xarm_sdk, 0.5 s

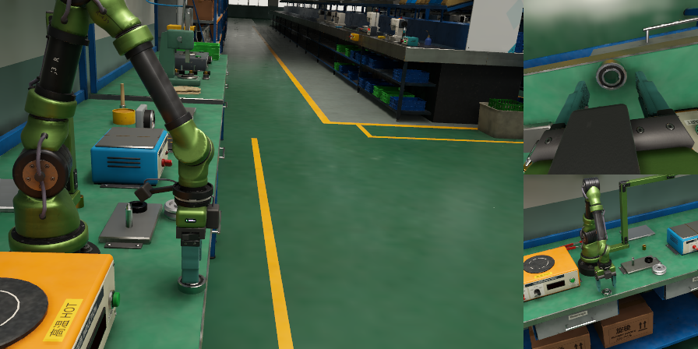R 254 -16 896, 0 0 -100, 0 -100 0, 72. Camera 312 -862 1353, 7 95 -31, 100 -5 5
arm.set_servo_cartesian([254.0, -16.1, 895.8, -180.0, 0.0, 0.0])
arm.set_gripper_position(651)

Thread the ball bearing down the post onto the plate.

arm.set_servo_cartesian([250.4, -17.5, 878.5, -180.0, 0.0, 0.0])
